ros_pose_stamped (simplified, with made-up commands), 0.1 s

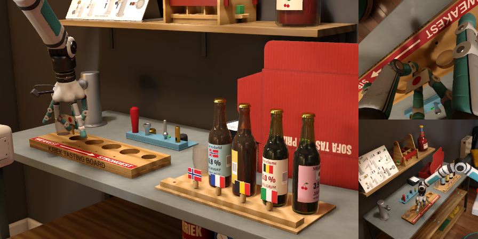R 669 221 97, 12 4 -99, 98 -18 11, 9, tips 0 -12 146, 98 -32 141, 7 10 146, -7 10 146, -99 -32 141. Camera -522 -933 510, 82 52 -24, 53 -85 -2
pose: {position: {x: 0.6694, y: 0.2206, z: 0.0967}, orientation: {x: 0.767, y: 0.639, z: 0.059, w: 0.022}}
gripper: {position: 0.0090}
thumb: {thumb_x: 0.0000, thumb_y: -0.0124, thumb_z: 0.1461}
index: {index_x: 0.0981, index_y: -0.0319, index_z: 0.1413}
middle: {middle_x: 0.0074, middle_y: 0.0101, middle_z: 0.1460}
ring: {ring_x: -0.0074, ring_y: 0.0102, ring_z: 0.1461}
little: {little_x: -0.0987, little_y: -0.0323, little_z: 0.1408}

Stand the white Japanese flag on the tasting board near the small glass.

pose: {position: {x: 0.6799, y: 0.2669, z: 0.0881}, orientation: {x: 0.768, y: 0.640, z: 0.012, w: 0.002}}
gripper: {position: 0.0000}
thumb: {thumb_x: 0.0000, thumb_y: -0.0033, thumb_z: 0.1408}
index: {index_x: 0.0999, index_y: -0.0325, index_z: 0.1406}
middle: {middle_x: 0.0019, middle_y: 0.0028, middle_z: 0.1408}
ring: {ring_x: -0.0019, ring_y: 0.0030, ring_z: 0.1409}
little: {little_x: -0.1009, little_y: -0.0331, little_z: 0.1395}
